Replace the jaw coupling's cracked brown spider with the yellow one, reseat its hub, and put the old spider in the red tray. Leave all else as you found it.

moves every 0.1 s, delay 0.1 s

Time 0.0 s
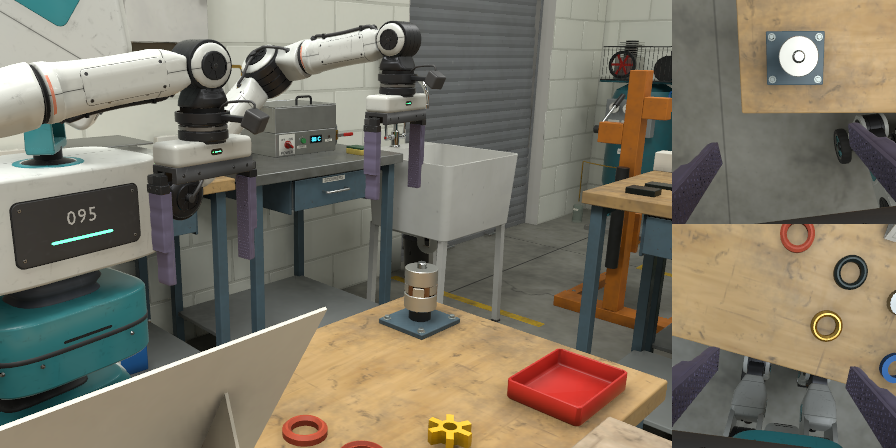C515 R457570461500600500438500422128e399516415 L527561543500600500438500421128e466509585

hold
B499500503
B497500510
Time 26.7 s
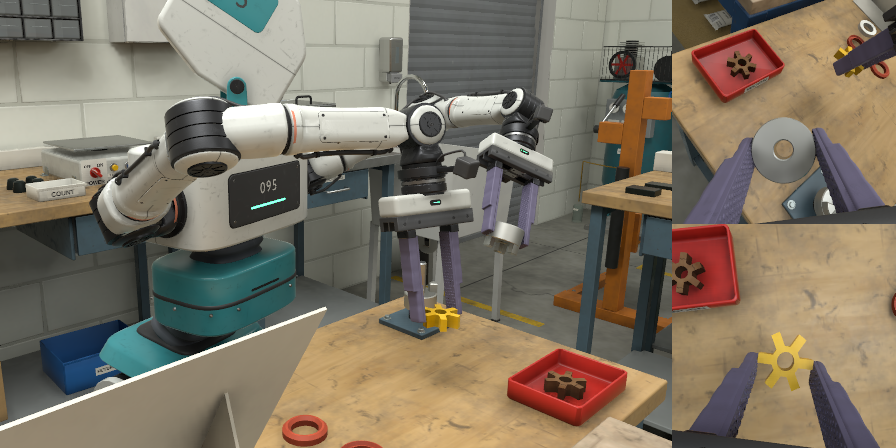C515 R536589471512597479413500450052e460523456 L571574512478575438410460484057e553533621

R500491549500494500500e512488521
R501491549501494500500
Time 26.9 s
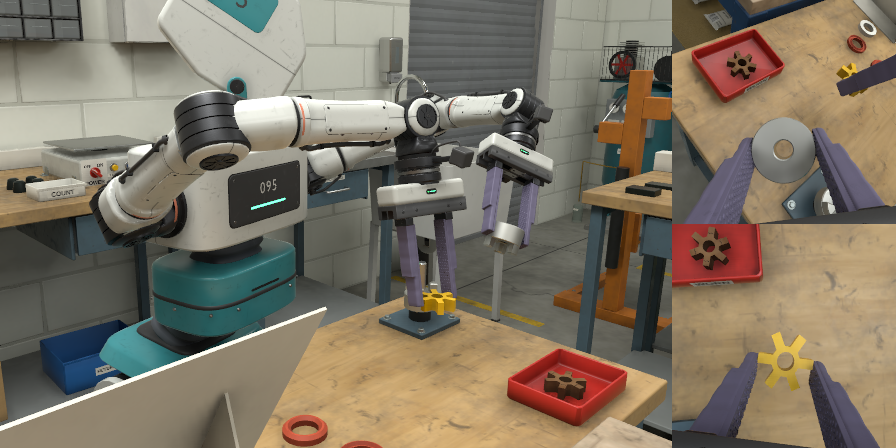C515 R536587482513597479415499447052e463521461 L571574512478575438410460484057e553533621

R501491549501493500500
R500491549500493500500
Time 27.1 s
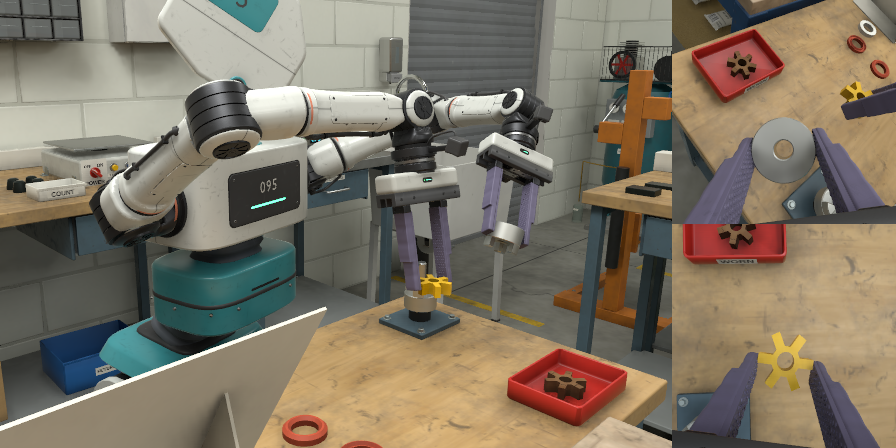C515 R537585490514597480417500444052e464520463 L571574512478575438410460484057e553533621

R500492549500494500500
R501492548501494500500
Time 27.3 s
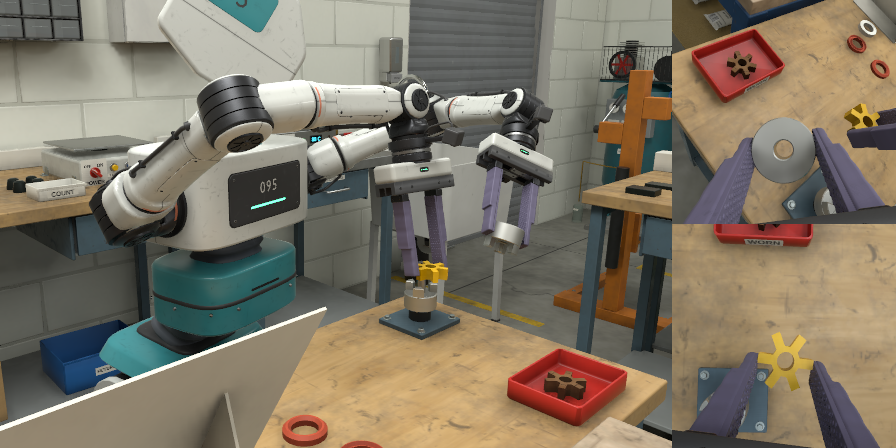C515 R537583504515597480421499438052e469518472 L571574512478575438410460484057e553533621

R501492546501494500500
R500497538500495500500
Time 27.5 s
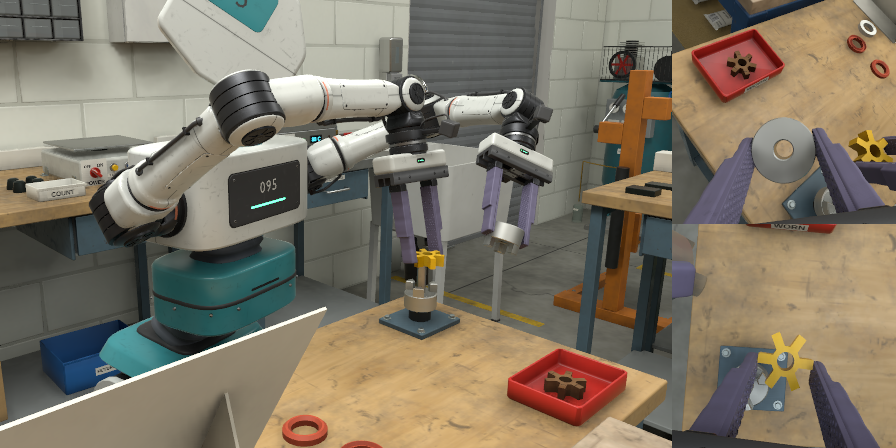C515 R537581515516597482424500435052e472517478 L571574512478575438410460484057e553533621

R500503527500496500500e506498517
R501508515
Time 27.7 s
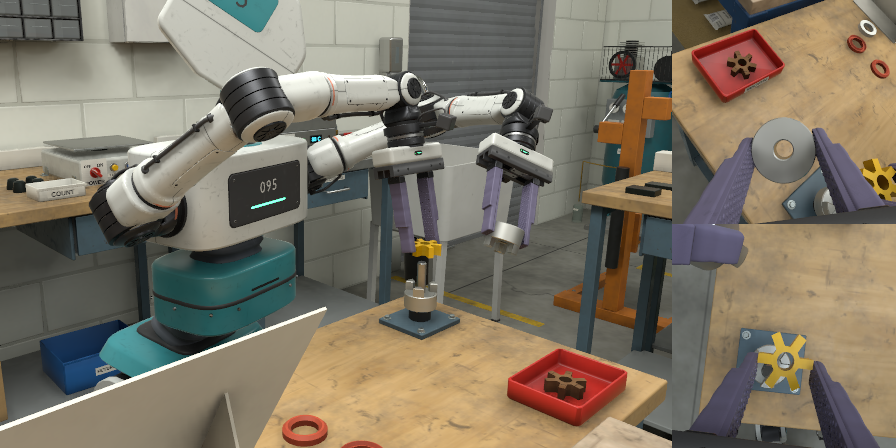C515 R537581522516597482427499432052e473516482 L571574512478575438410460484057e553533621

R500510506
R499507501
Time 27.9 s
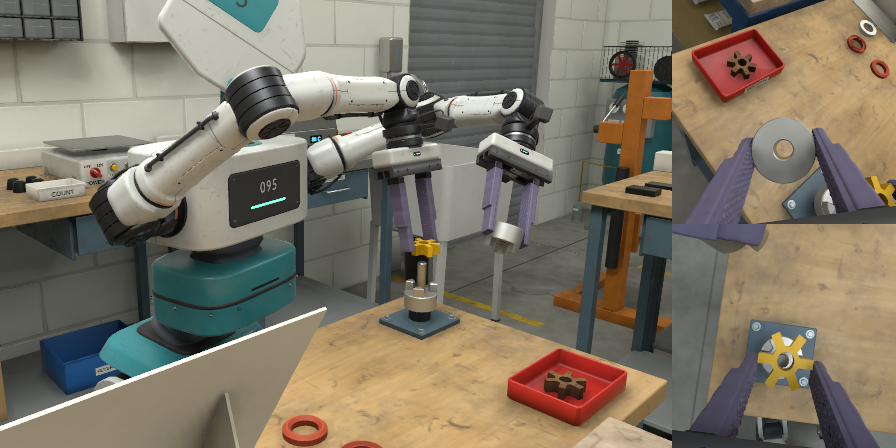C515 R537582525516597482427499431052e474516483 L571574512478575438410460484057e553533621

R500503500
hold
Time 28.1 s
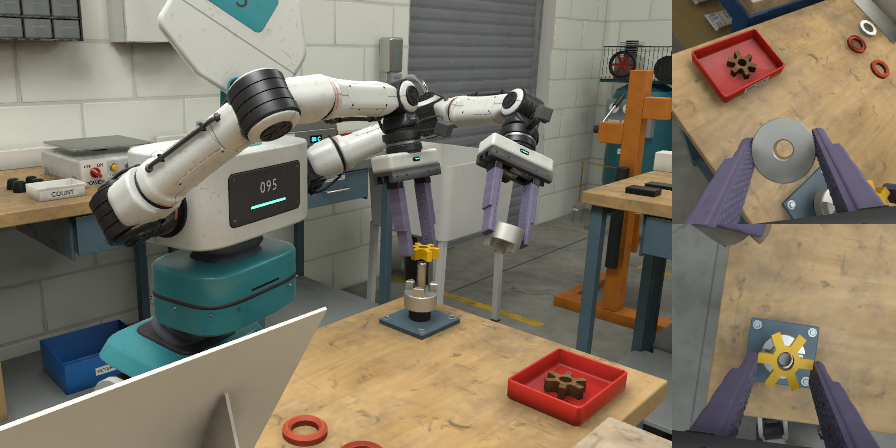C515 R537584525516597482427500431052e474517482 L571574512478575438410460484057e553533621

R500500500
R500500500
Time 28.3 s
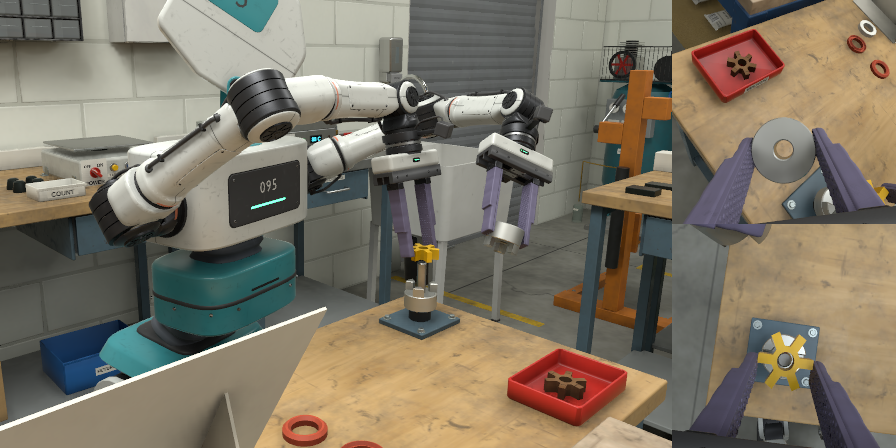C515 R537584525516597482427500431052e474517483 L571574512478575438410460484057e553533621

R500503500
R500507500
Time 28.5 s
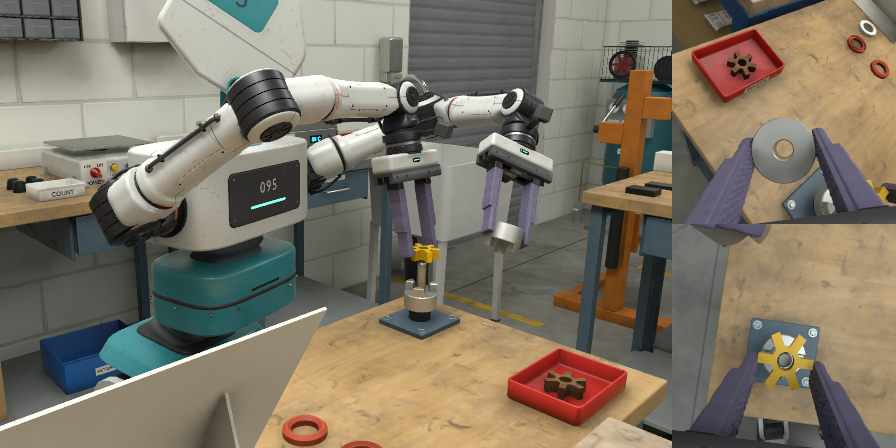C515 R537585525516597482427500431052e474517482 L571574512478575438410460484057e553533621

R500510500
R500511499
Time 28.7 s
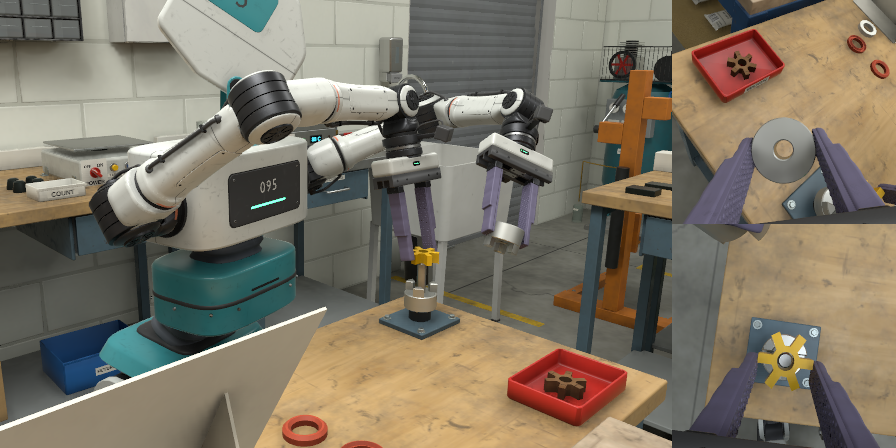C515 R537587525516597482427499431052e475518482 L571574512478575438410460484057e553533621

R501515500
R501518500
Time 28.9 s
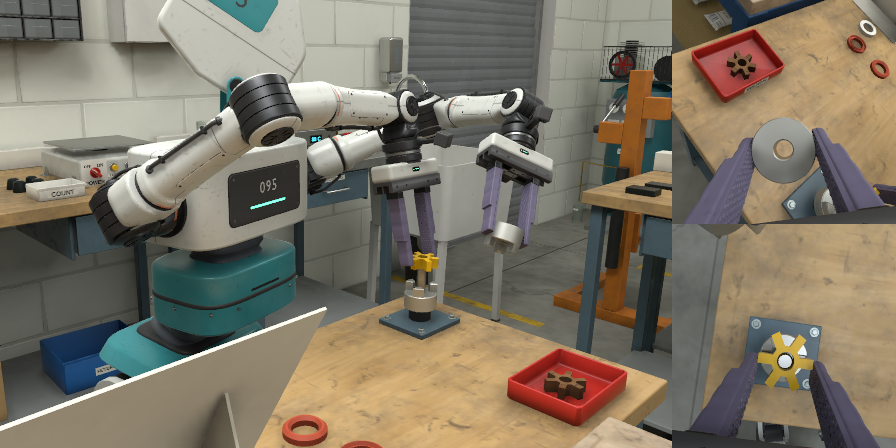C515 R537589525516597482427500431052e475519482 L570574512478575438410460484057e553533621

R501518500
R501516500
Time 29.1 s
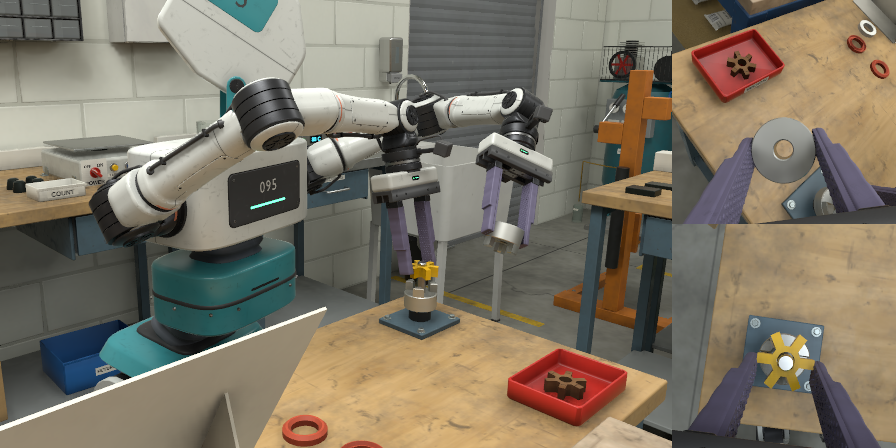C515 R537594525516597482427500431054e476521481 L570574512478575438410460484057e553533621

R500513500
R500512500
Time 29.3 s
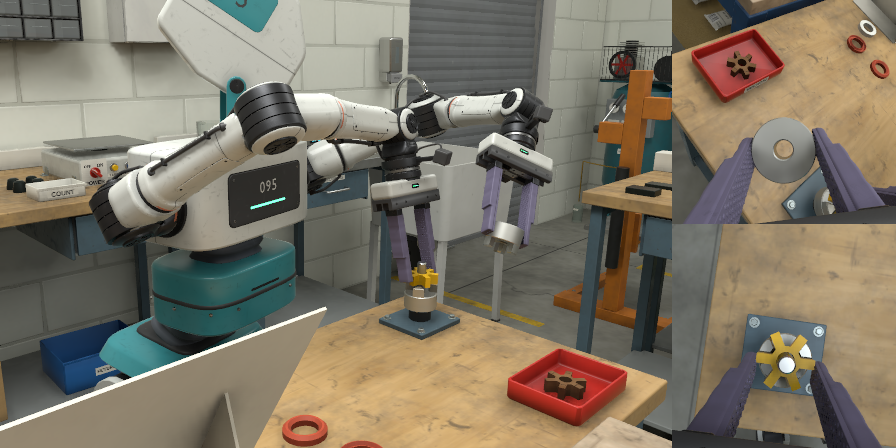C515 R537596525516597482427500431055e477521481 L570574512478575438410460484057e553533621

R501510499
R501508499
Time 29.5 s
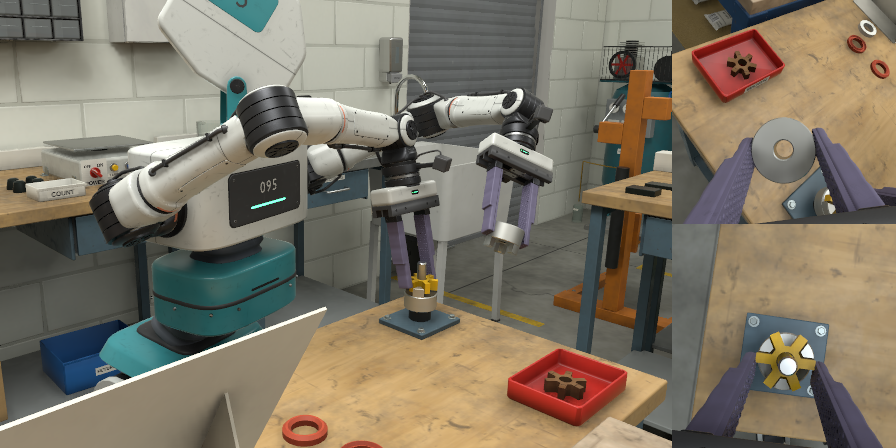C515 R537599525516597482427500431055e478523481 L571574512478575438410460484057e553533621

hold
hold
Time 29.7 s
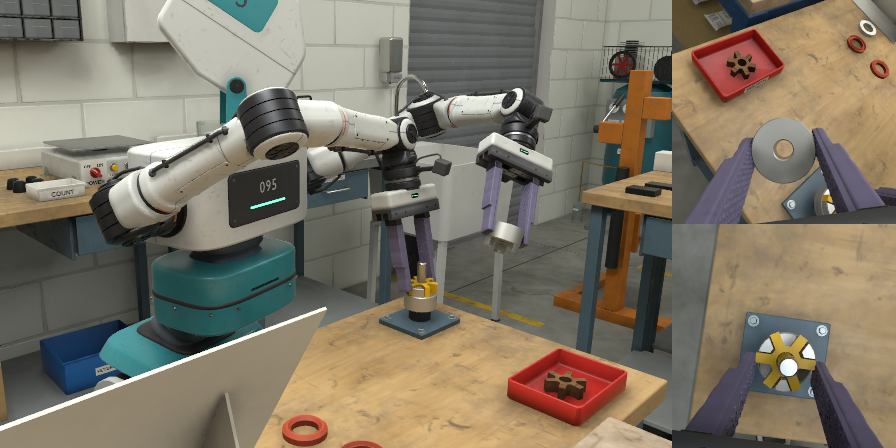C515 R537600525516597482427500431056e478523481 L570574512478575438410460484057e553533621

hold
R500501499500500500520
hold
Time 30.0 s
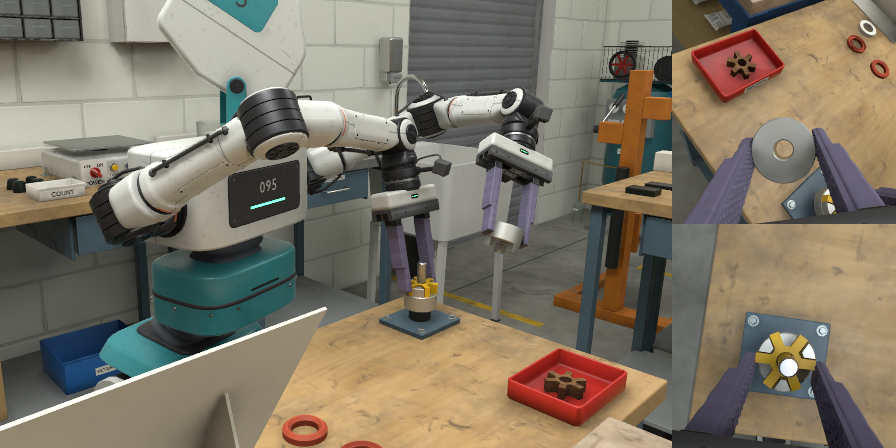C515 R537600525517597482427500431056e478523481 L570574512478575438410460484057e553533621

hold
hold
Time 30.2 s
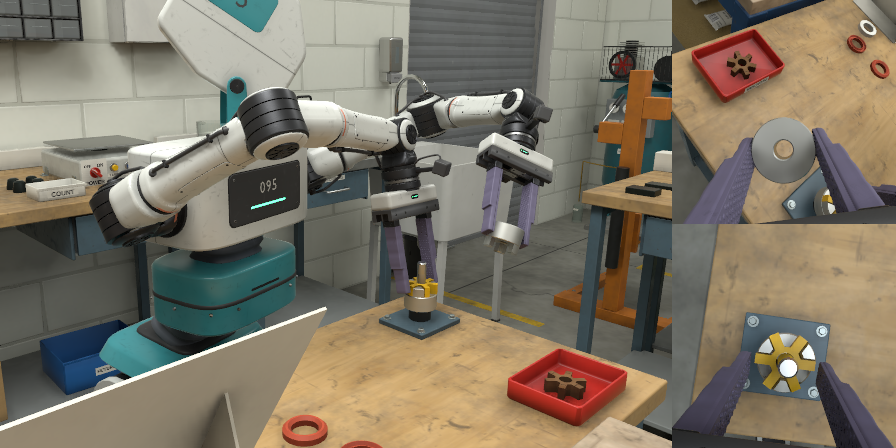C515 R537600525516597482427500431076e478523480 L571574512478575438410460484057e553533621

R500500500
hold
R500496500
R500488500
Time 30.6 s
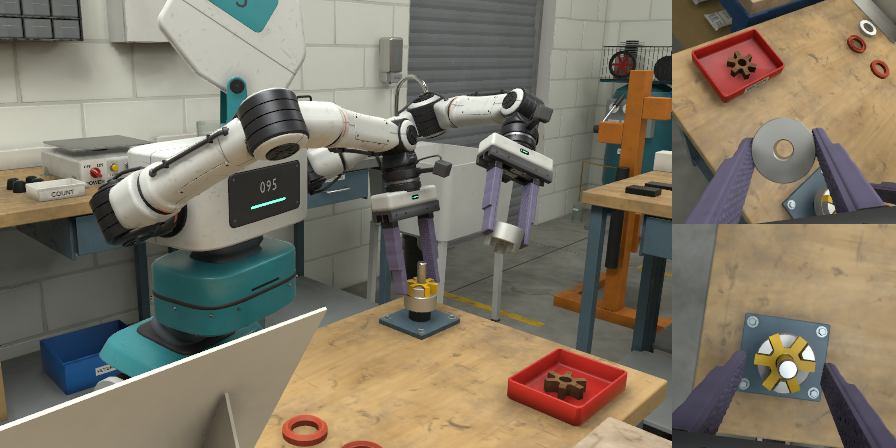C515 R537600525516597482427500431076e478523480 L571574512478575438410460484057e553533621

R500476500
R500463500e491484505
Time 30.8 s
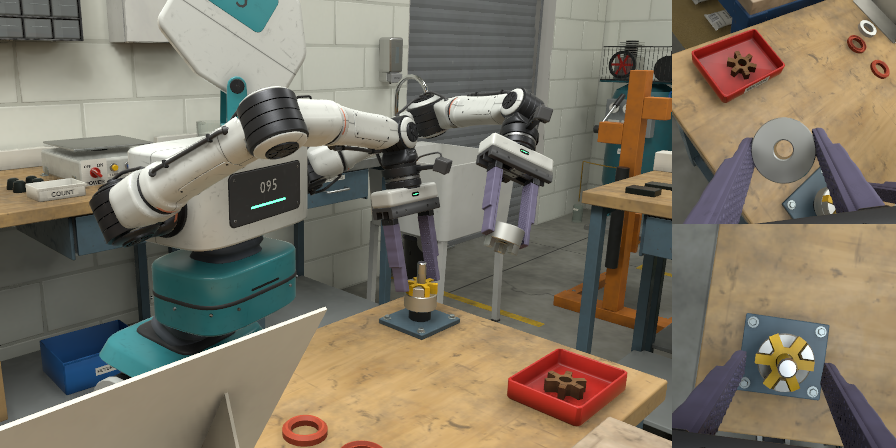C515 R537598525516597482427500431076e477523481 L571574512478575438410460484057e553533621

R496459498500500500540 L497499501
R489463493501500501540 L493499502502500498500
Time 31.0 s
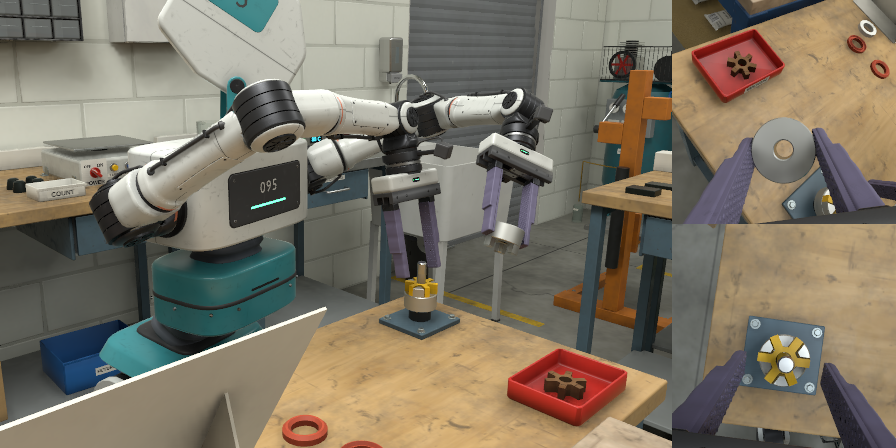C515 R537588525517597482427500431076e474517482 L570574512478575438410460484057e553533621

R478473485503500502540 L487500504504500496500
R466486477504500504540 L478501507507500493500
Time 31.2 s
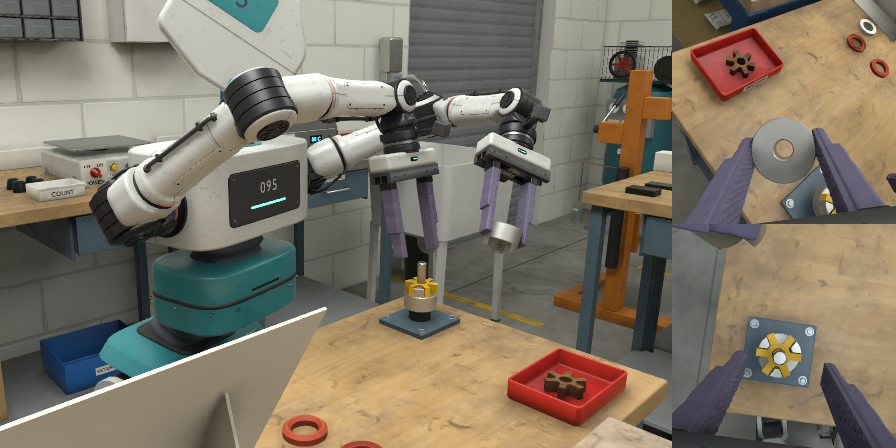C515 R535582523516597483427500431076e472516480 L569574512479576439410461483057e553532621

R458495472504500505540 L470501510509500491500e491484506
R455498470505500505522 L464500511510500490500
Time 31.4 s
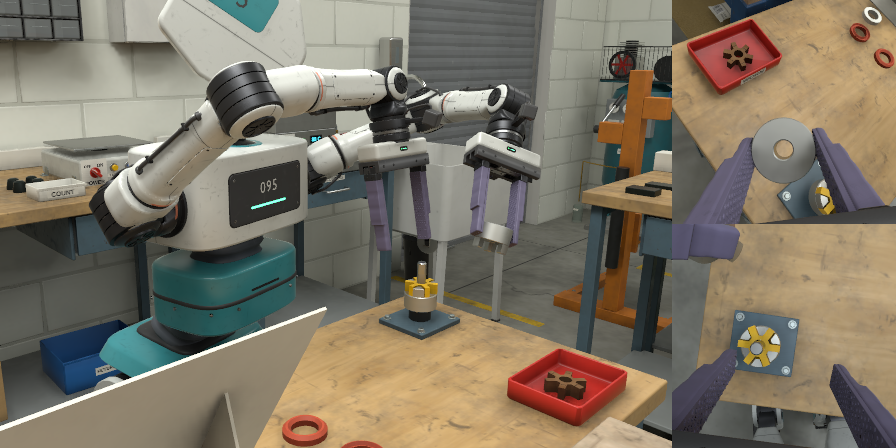C515 R528578519514598486428500431105e467515473 L565574514483580442408466481057e551529623

R454499469505500506500e464504459 L462500512511500489500
R453499469505500506500e463506463 L462501512512500489500
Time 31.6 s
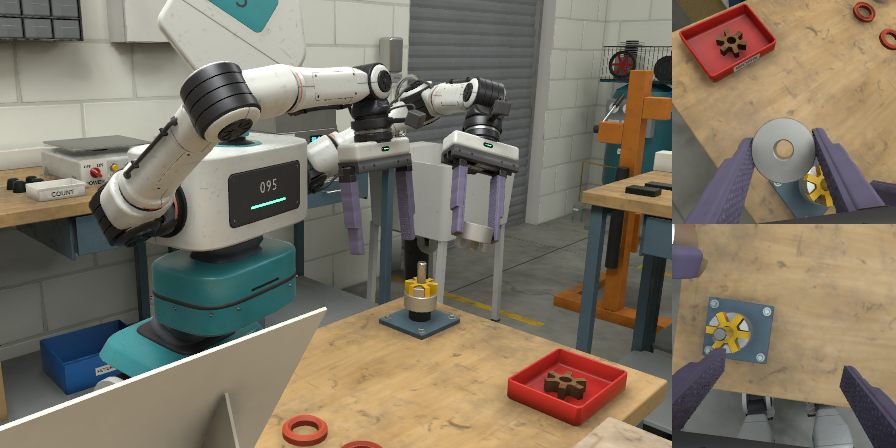C515 R515577510510599491428501431122e456515459 L555574517492586450405478478057e547522624

R455498470505500506500e463509466 L466502511511501490500
R458499472505500506500e464511470 L471503510509501491500
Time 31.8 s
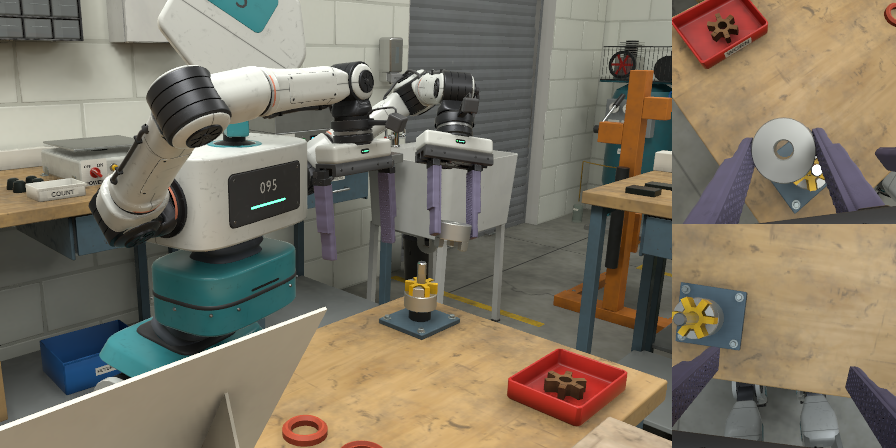C515 R508577505507600494428501431127e451516455 L548574519498590456404486477057e545519623

R466500477503500505500e470510478 L479509508507500494500
R477499485502500503500e480507487 L487519505504500497500
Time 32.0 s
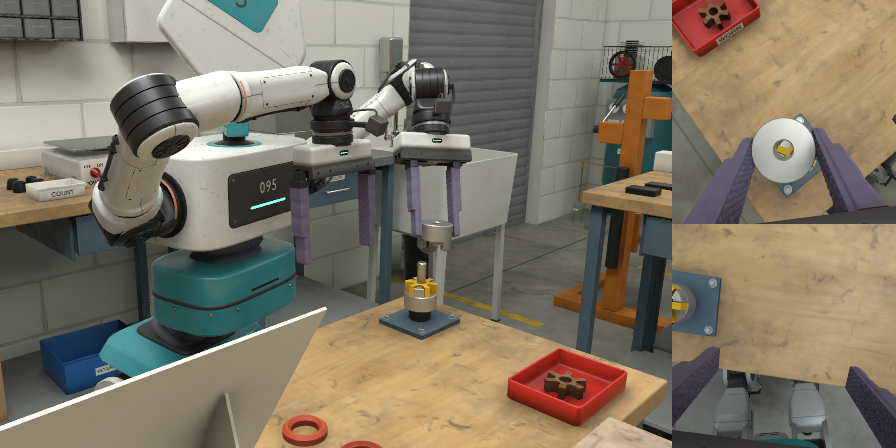C515 R498577499503600498428501431127e443519448 L542575521505593463403495477057e542514621

R488499492 L494522502502500499500
R496500497500500502500 L498517501
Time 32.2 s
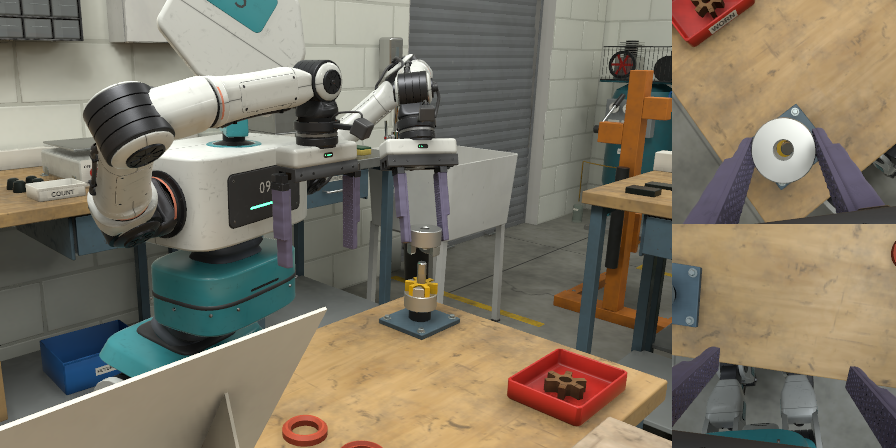C515 R492576495502600500428501431127e437521444 L538581522508594466403499476057e541513620

L499510500
hold
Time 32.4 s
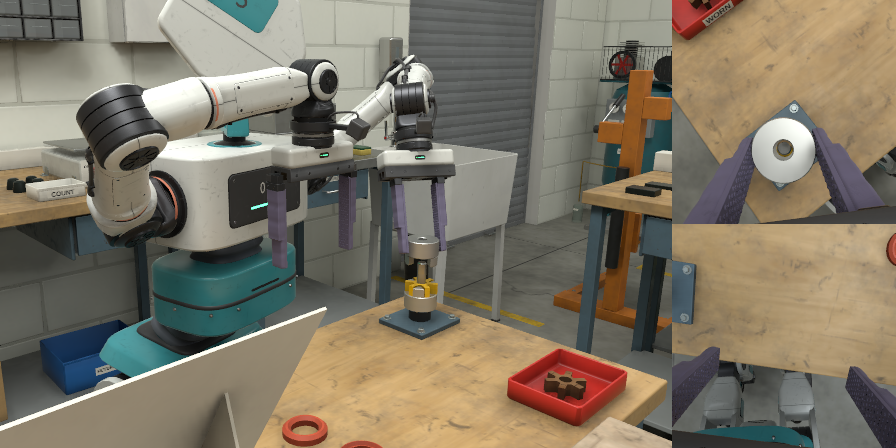C515 R492576495500600500428500431127e437521444 L538584522508594467403499476057e541513619

hold
hold
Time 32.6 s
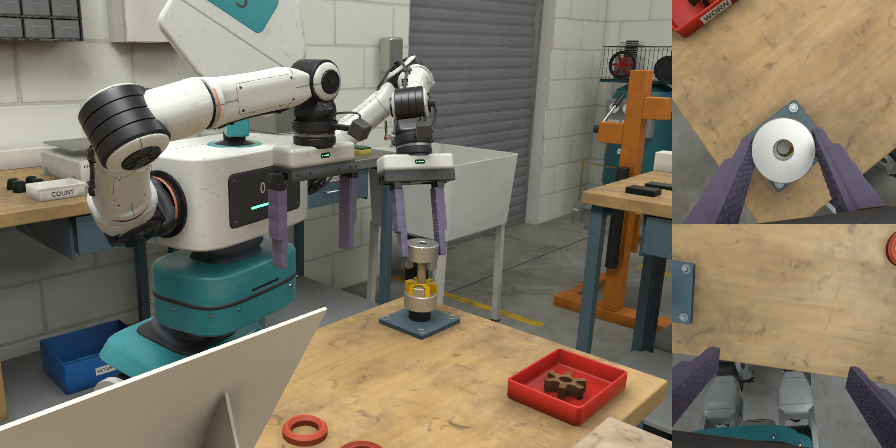C515 R492576495500600500428500431127e437521444 L538585522507594467403499476057e541513619

L500503500500501499500
L500508500
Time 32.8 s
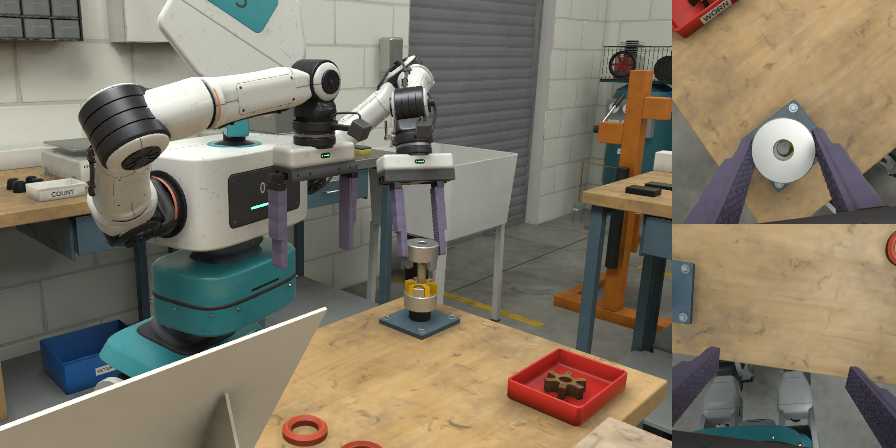C515 R492576495500600500428500431127e437521444 L538585522508594467403499476057e541513619

L500513500
L500516501
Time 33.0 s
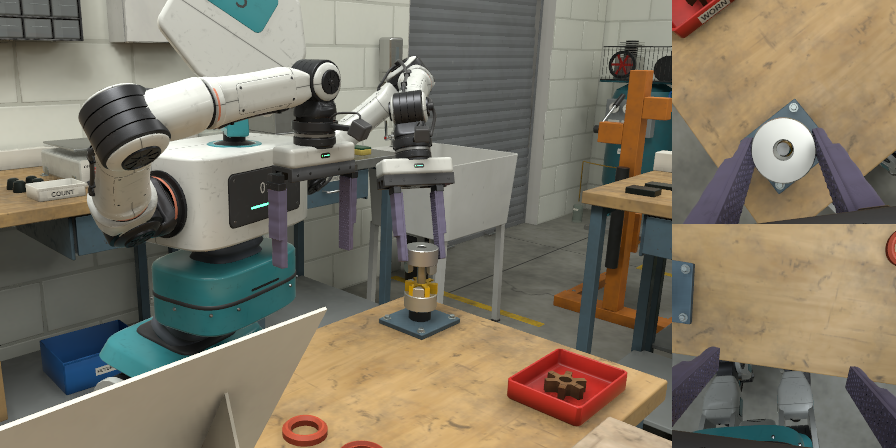C515 R492576495500600500428500431127e437521444 L538588522508594467403500477057e542514619

L499516500
L499513500
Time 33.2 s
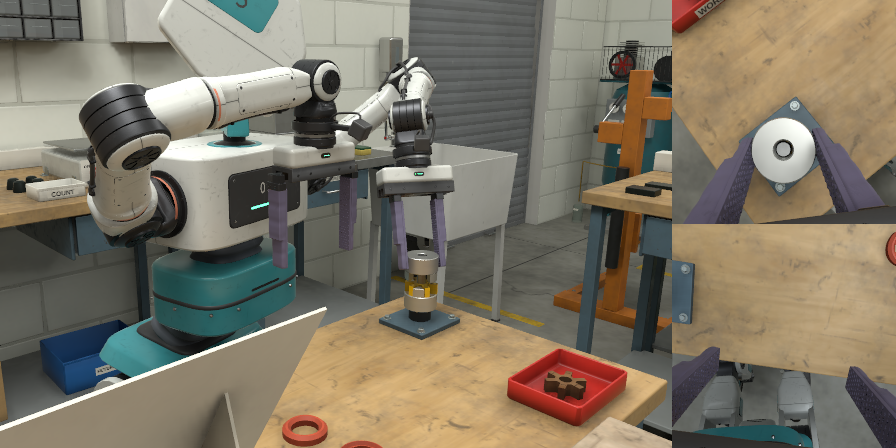C515 R492576495500600500428500431127e437521444 L538592522508594467403500477057e542514618

L499512500
L499511500
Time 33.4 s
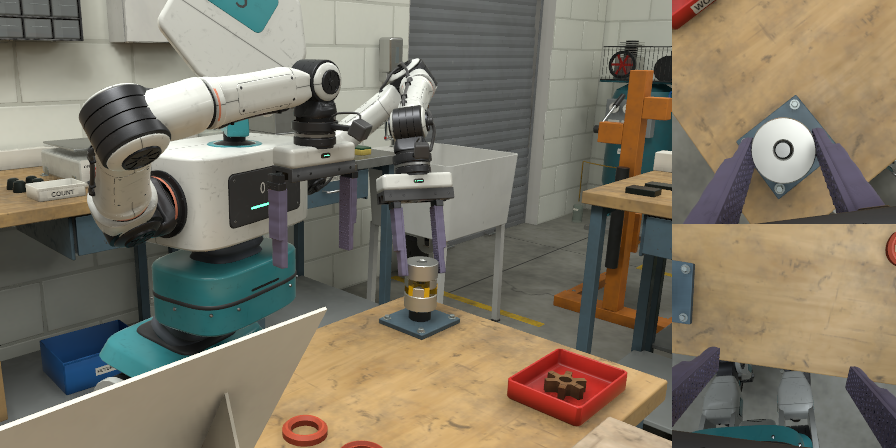C515 R492576495500600500428500431127e437521444 L538595522508594467403500477057e543515618

hold
L499501500
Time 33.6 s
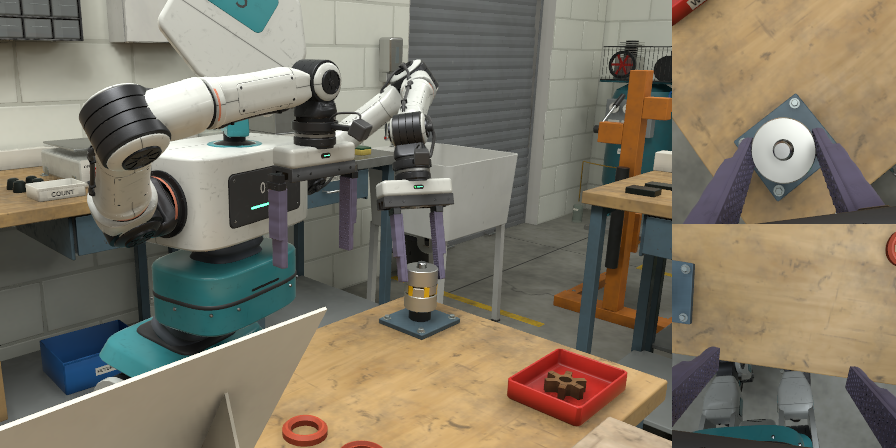C515 R492576495500600500428500431127e437521444 L538596522508594467403500477057e543515617

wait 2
L499501500500500500529
hold
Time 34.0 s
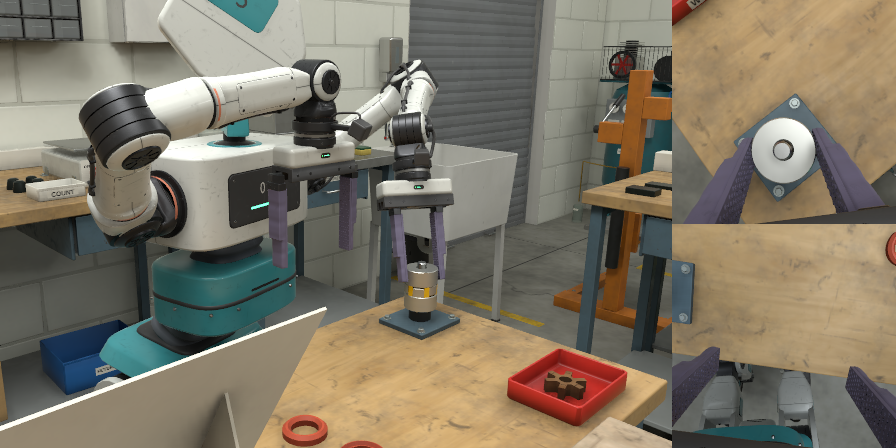C515 R492576495500600500428500431127e437521444 L538596522508594466403500477057e543515618

hold
hold
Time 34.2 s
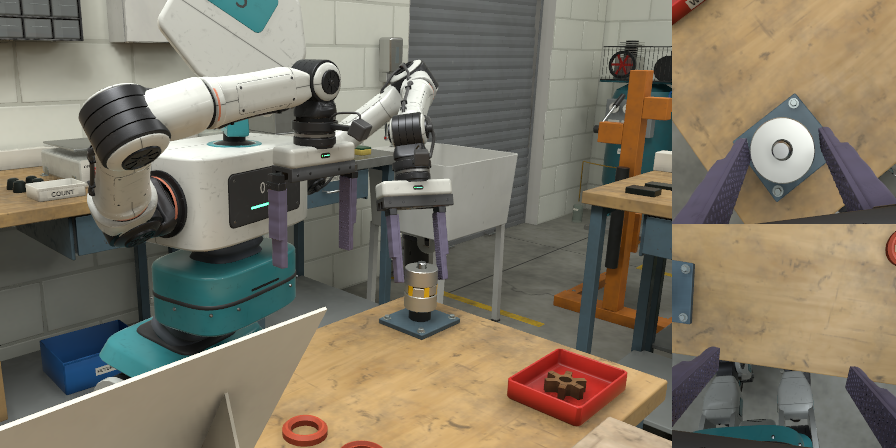C515 R492576495500600500428500431127e437521444 L538596522508594466403500477081e543515617

hold
hold
L501496500500500500540
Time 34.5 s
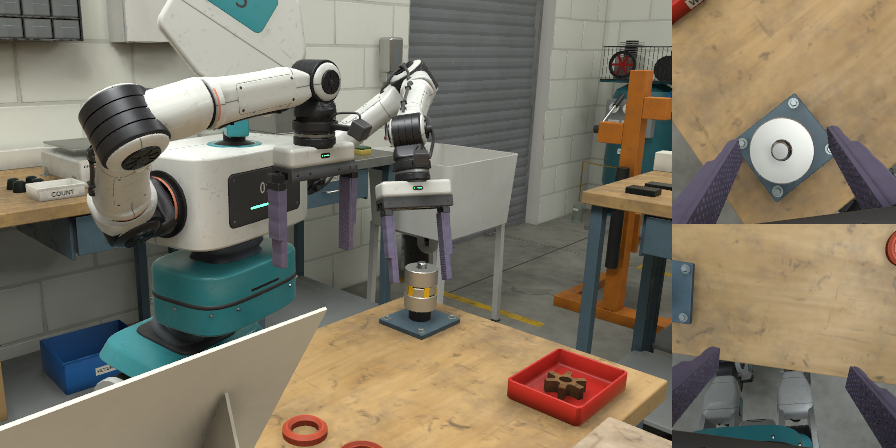C515 R492576495500600500428500431127e437521444 L538596522508594467403500477086e543515617

L500491500500500500540
L500484500500500500521
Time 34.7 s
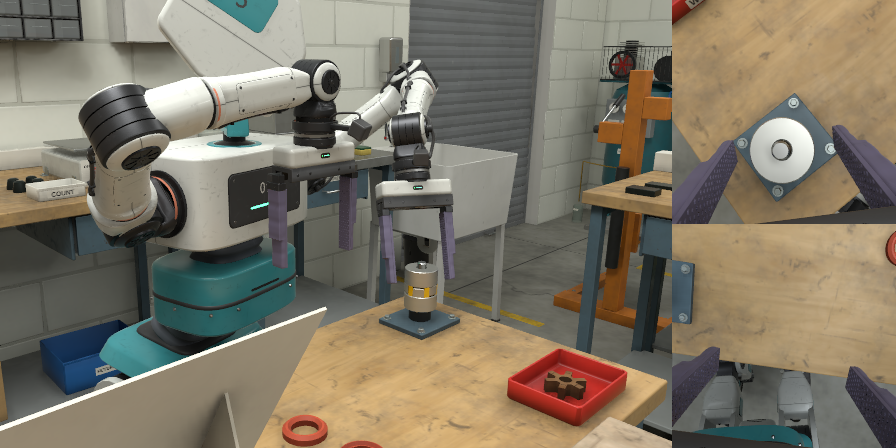C515 R492576495500600500428500431127e437521444 L538595522508594466403500477118e543515618

L500475500
L498467502
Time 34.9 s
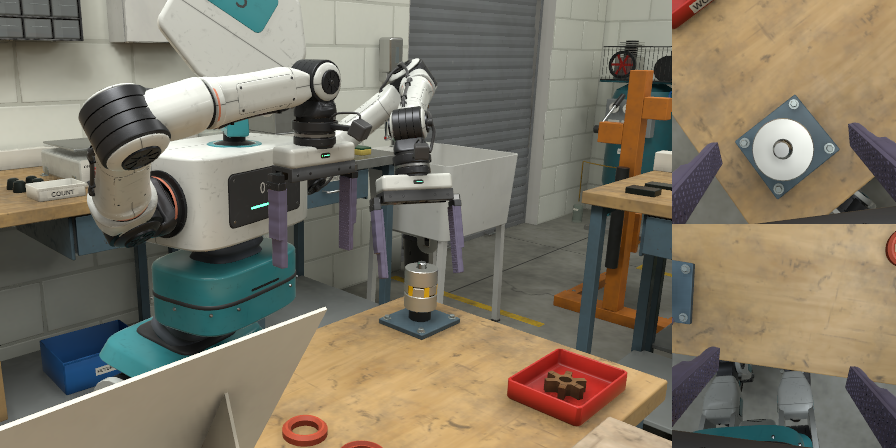C515 R492576495500600500428500431127e437521444 L538591522508594467403500477128e542514619

L495461505e493493508
L493461507e492493509
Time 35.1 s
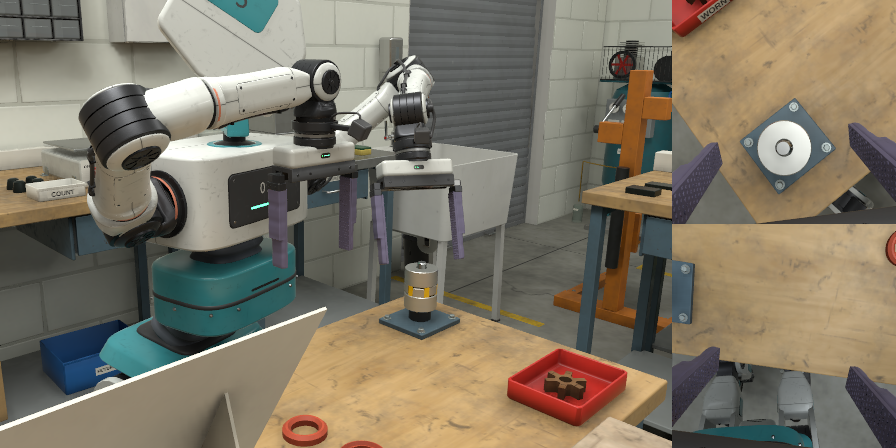C515 R492576495500600500428500431127e437521444 L538585523508594466403500477128e541513620

L492466509e491493509
L493474508e493494507
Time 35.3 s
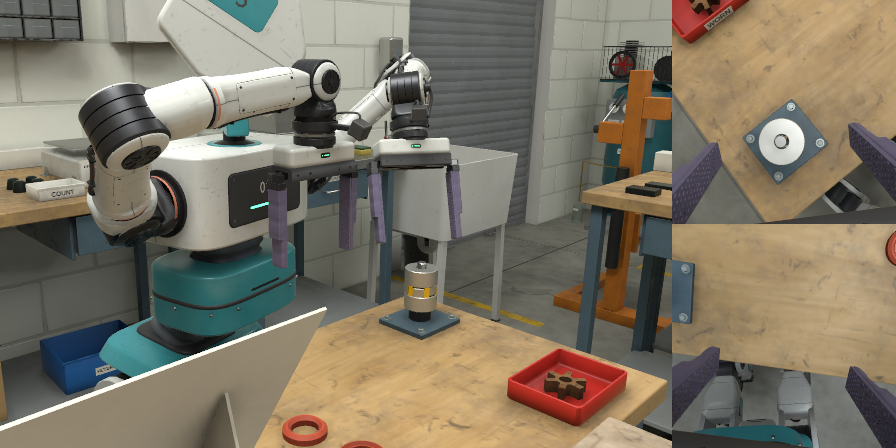C515 R492576495500600500428500431127e437521444 L536574525508594466403500477128e538510623

L495484505e495496504
L497492503e497498501
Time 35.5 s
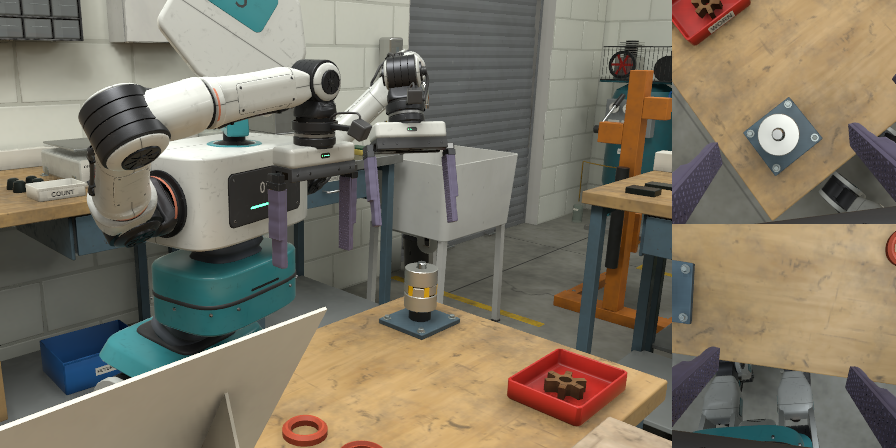C515 R492576495500600500428500431127e437521444 L534569527508594466403500477128e537509624

L499497501
R500500500
